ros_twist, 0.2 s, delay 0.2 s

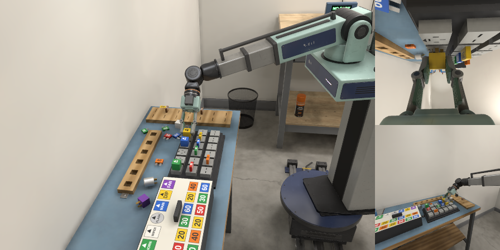R 716 227 898, 19 75 -64, -97 24 -1, 27. Base. Camera 709 1254 1588, 0 -84 -54, -100 3 -6

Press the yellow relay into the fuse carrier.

twist: {linear: {x: 0.000, y: -0.001, z: -0.041}, angular: {x: -0.06, y: 0.01, z: -0.01}}
gripper: {position: 0.000}
cmd_vel: {linear: {x: 0.000, y: 0.000}, angular: {z: 0.00}}
